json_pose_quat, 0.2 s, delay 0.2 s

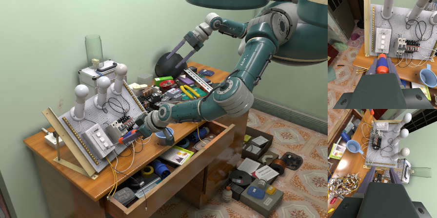R 439 96 431, 43 57 -69, 75 19 63, 42. L 346 455 278, 73 13 -67, 30 -94 15, 25. Camera -317 1025 909, 56 -65 -51, -75 -66 0
{"right": {"position": [0.439, 0.096, 0.431], "rotation": [0.028, 0.503, 0.771, 0.390], "gripper": 0.042}, "left": {"position": [0.346, 0.455, 0.278], "rotation": [0.005, 0.898, 0.170, 0.407], "gripper": 0.025}}

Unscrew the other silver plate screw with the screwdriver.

{"left": {"position": [0.349, 0.456, 0.277], "rotation": [-0.111, 0.911, -0.083, 0.388], "gripper": 0.000}}
